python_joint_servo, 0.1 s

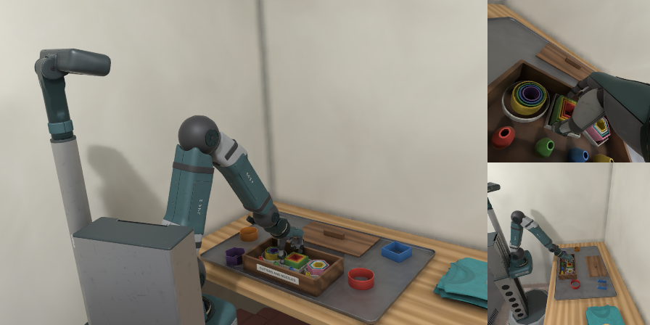R joints 20 11 138 -10 13, 490 -133 52, 13 9 -99, 86 -50 6, 43, tips 15 7 124, 15 86 125, 7 45 66. Torso joints 542. Camera -779 -575 780, 87 40 -29, 39 -92 -8
arm.servo_j([0.350, 0.190, 2.406, -0.177, 0.221])
arm.gripper.move(0.043)
arm.move_thumb(0.015, 0.007, 0.124)
arm.move_index(0.015, 0.086, 0.125)
arm.move_middle(0.007, 0.045, 0.066)
torso.move(0.542)

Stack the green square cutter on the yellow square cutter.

arm.servo_j([0.310, 0.141, 2.363, -0.076, 0.184])
arm.move_thumb(0.014, 0.007, 0.124)
arm.move_middle(0.007, 0.044, 0.070)
